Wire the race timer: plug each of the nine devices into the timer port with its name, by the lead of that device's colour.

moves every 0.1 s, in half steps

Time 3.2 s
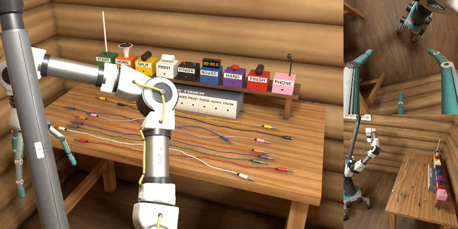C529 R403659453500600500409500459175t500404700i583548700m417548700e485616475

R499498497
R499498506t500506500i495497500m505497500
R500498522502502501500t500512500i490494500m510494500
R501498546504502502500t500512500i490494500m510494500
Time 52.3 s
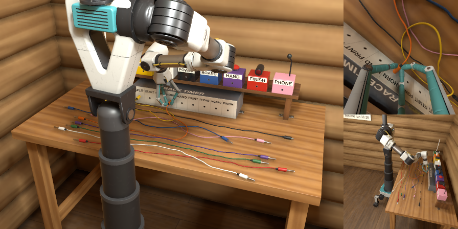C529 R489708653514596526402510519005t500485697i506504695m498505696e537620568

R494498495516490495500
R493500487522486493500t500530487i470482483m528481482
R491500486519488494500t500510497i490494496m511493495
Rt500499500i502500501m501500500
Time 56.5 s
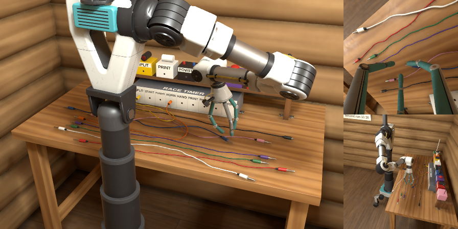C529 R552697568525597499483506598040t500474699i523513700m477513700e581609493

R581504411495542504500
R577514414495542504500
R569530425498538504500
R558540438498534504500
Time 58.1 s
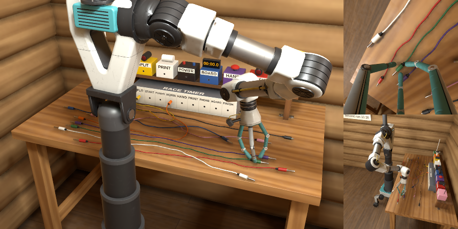C529 R573713545518598488521509597030t500479699i518510700m481511699e582600476

R500526500t500502500i498499500m502499500
R498520499t500506498i491495497m509495497
R496516498t500497502i504503502m496502502
Ri506504503
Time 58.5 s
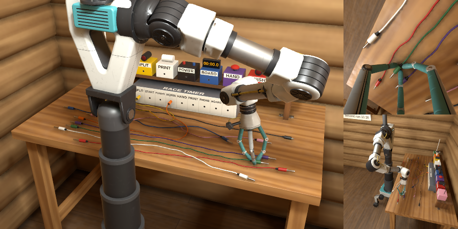C529 R572716546518598488521508597017t500482699i509505696m486508698e582602477

R500510496t500496501m498501502
Rt500497501i507504504m503498501
Rm504498500
Rm505498500
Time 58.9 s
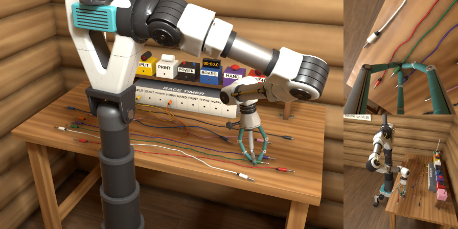C529 R573716546518598488521508597019t500481699i510504696m485508700e582602477

Rm505498500
hold
Rm506497499
hold
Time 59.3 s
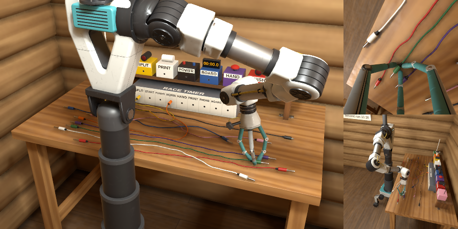C529 R573716546518598488521508597018t500480699i511504696m487507700e582602477

hold
Rm505498500
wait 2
Rm505498500
hold
Rm505498500
Rm506498500
hold
Rm506497500
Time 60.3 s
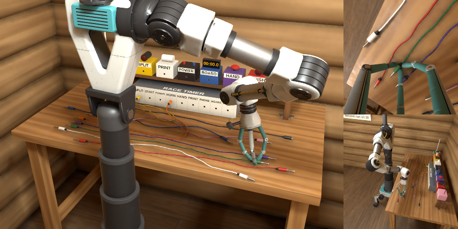C529 R573716546518598489521507597017t500480700i512504697m490505700e582602477

hold
Rm506497499
Rm507497499
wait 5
Rt500501500i503505503m503499499
Rt500513495i489497497m518490492
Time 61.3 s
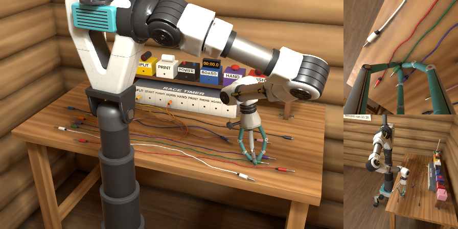C529 R573716546518598489521507597016t500480700i512504697m491505700e582602477

Rt500525490i474488489m532482483
Rt500532486i466482482m540478476
Rt500530488i471480484m537478479
Rm535477479
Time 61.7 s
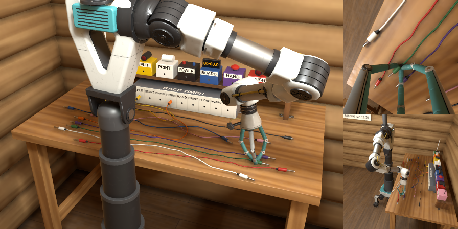C529 R574716545518598488521508597007t500484697i505505695m496504697e582602477

Ri473479484m535477480
hold
hold
R494496503t500526490i477480486m531479483
R496480512499498502500t500523491i480481488m528480485
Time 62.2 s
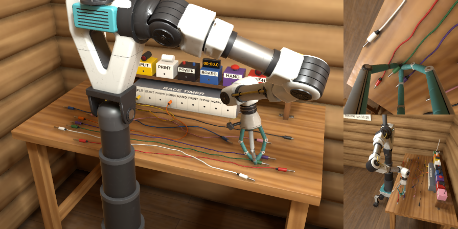C529 R573716546518598488521508597006t500484698i506504695m497504697e582602477

R502458526500492500500t500522492i482482490m525482487
R506436537500486500500t500519494i485485492m518484490e511476510
R495422552500478500500t500514496i491489495m510488495
R482418565500472500500i490490495m509489495
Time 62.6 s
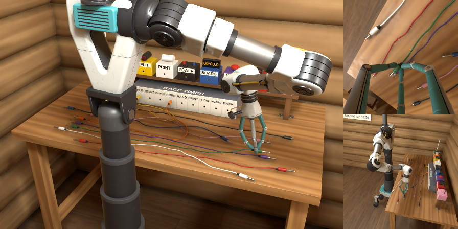C529 R574705553519598490512508599008t500482698i508502696m498503698e583599479

R454428575500468500500i491490495m508489495
R431446579498466499500t500516495
R409468579499466497500
R399482576501466498500m507489495
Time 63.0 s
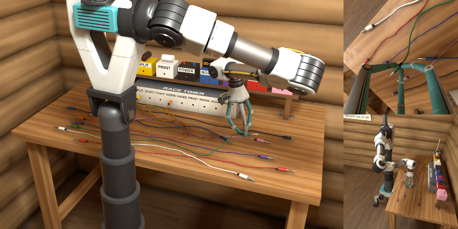C529 R562697567521598494491508599008t500482698i509502696m498503698e583604489

R392492572501466498500e482550581
R391496569500466500500i491491495m506489496
R390498571500466500500
R393498570500466500500
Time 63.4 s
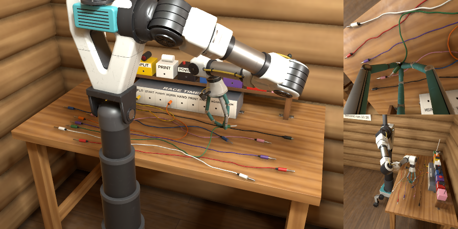C529 R543696580522598498471508595008t500482698i508502696m497503698e579614505

R393496570501464498500
R394496569501464498500i492490495m505488496
R391496569502466501500
R393498570502466501500e453524590
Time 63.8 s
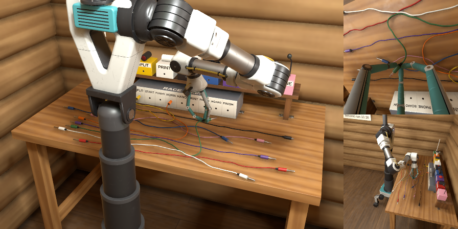C529 R525696594522597503451508587008t500482698i508502696m497503698e571622522

R393498570502466501500e449518593
R393498570501464498500t500517495m504488497e445514591
R393496570500464500500e440512588
R393496570500466500500e437508586
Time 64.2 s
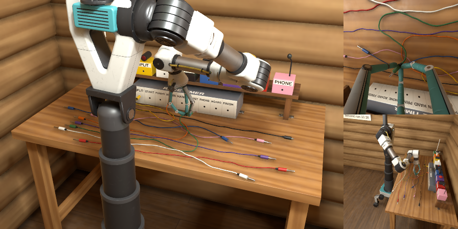C529 R507696607521597508433508574008t500482699i508502696m497503699e561625539

R394496569502466501500e436504584
R392498568503466499500
R394496569503464499500
R393496570500464500500
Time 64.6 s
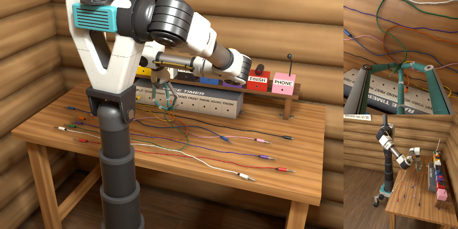C529 R488696620520597513419508558008t500482699i508502696m497503699e548626554

R395496571500466500500
R393498570502466501500
R395498571502466501500
R398502573502464501500
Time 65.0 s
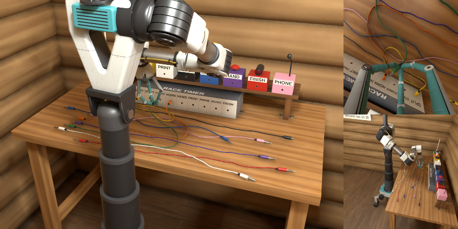C529 R469696633516597517409508540008t500482699i508502696m497503699e534624567

R410514577500466500500
R428528582503468499500e424478546
R455542578503472499500t501519493i489489494m506485494
R480548568502476501500t501521493i487487493m509484493
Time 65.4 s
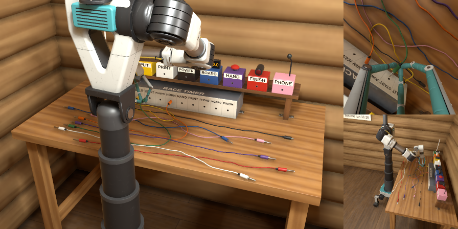C529 R458702647514597519403509522008t500482698i508502696m497502698e520621576

R498546551502484501500t501522492i485486491m511482492
R506536535t501520493
R504522518502496501500t501520494
Rt501514496i493491496m503488496
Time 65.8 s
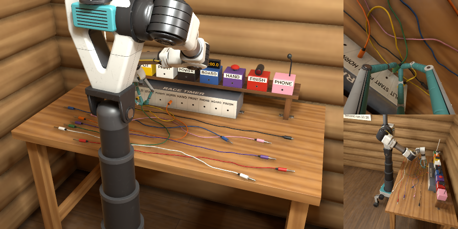C529 R458708654512597521402509517007t500481699i507501695m497502698e515621577

Rt501514496m503488497
Rt501517495
Rt501519494
hold
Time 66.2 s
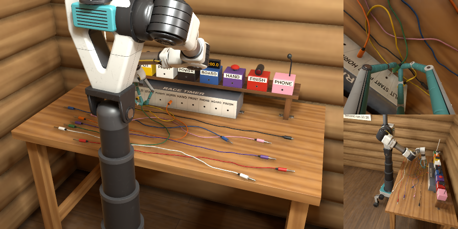C529 R458708654512597521402508517008t500481699i508502696m496502699e516621577

R499496502505504498500
R500496504509508496500t501518494
R500496504
R501496507504504497500
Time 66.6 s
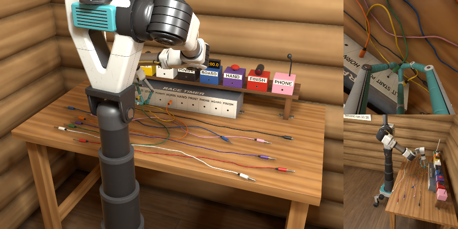C529 R459707655514596524403509520008t500481699i508502696m496502699e515622576

R503498508
R503498511
R503498511
R502498513
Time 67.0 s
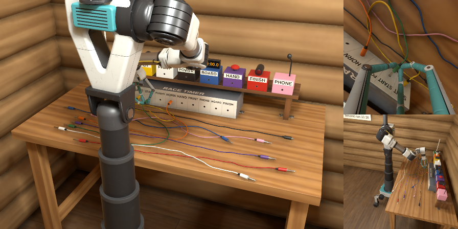C529 R460707657514596524403509521008t500481699i508502696m496502699e515621577

R500498509
hold
hold
hold
R500498504t501522493i490489495m508486494
